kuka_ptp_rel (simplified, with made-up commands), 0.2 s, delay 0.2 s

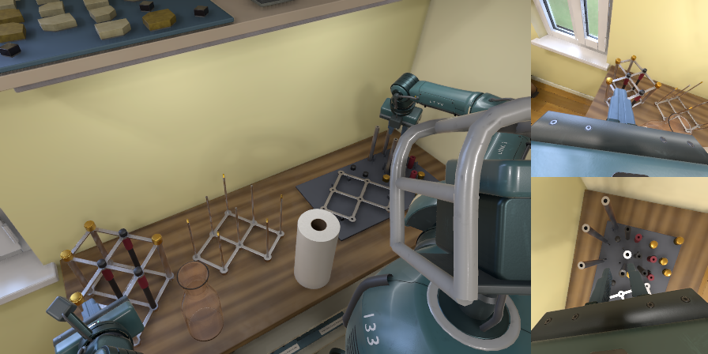R joints 53 104 -67 81 -99 72 76, 272 -735 183, -1 -34 -94, -100 6 -1, 29. L joints 87 67 -81 124 49 -50 -128, 538 205 317, 82 -30 -49, -34 -94 1, 0. Torso joints 328. Base. Camera 123 308 906, 38 -62 -69, -85 -52 -1

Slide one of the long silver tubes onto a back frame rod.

R: PTP_REL {A1 -0.93, A2 -0.75, A3 -1.47, A4 -0.30, A5 -0.12, A6 -1.97, A7 0.83}
L: PTP_REL {A1 -0.01, A2 0.16, A3 0.02, A4 0.12, A5 0.01, A6 0.07, A7 0.00}
